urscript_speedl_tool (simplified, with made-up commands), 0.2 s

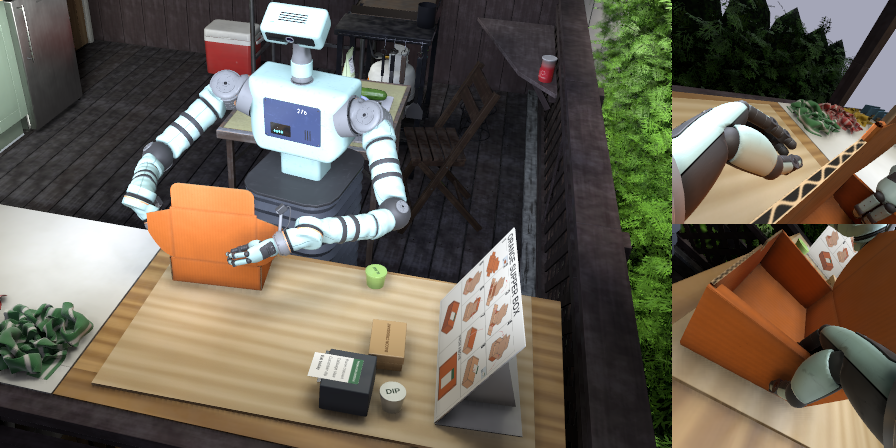R -385 1223 1608, 3 100 -1, 93 -3 -36, 4, tips 10 30 103, 16 46 104, 3 49 102. L -222 1106 1478, -85 38 36, 39 0 92, 8, tips 13 -29 104, 17 -49 105, 4 -50 105. Base. Camera 1263, 2 56 83, 100 -4 0

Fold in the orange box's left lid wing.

right: speedl(in_tool([0.000, 0.000, 0.000, 0.00, 0.00, 0.00]), a=5)
right: rq_move(255)
right: set_thumb([0.004, 0.000, -0.005])
right: set_index([0.000, 0.000, 0.000])
right: set_middle([-0.001, -0.003, -0.005])
left: speedl(in_tool([-0.013, 0.016, -0.022, 0.00, 0.00, 0.00]), a=5)
left: rq_move(196)
left: set_thumb([0.000, 0.000, 0.000])
left: set_index([0.000, 0.000, 0.000])
left: set_middle([0.000, 0.000, 0.000])
set_base([0.000, 0.000, 0.00])
